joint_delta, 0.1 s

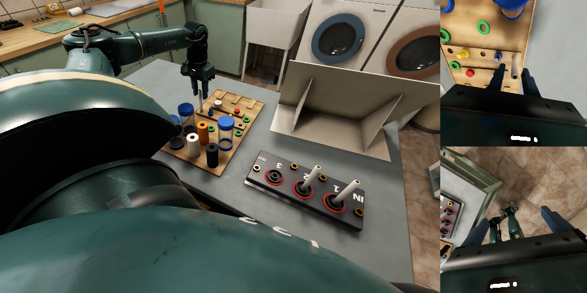R joints 0 122 12 124 -58 81 -122, 327 -336 294, 1 -1 -100, -38 -92 1, 110. L joints 75 77 -81 70 -91 84 7, 428 586 107, -1 0 -100, -25 97 1, 35. Torso joints 436. Base. Head 50 49. Camera 80 59 520, 42 50 -76, 76 -65 0

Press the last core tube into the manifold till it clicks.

L497500499500501495500500 E499500
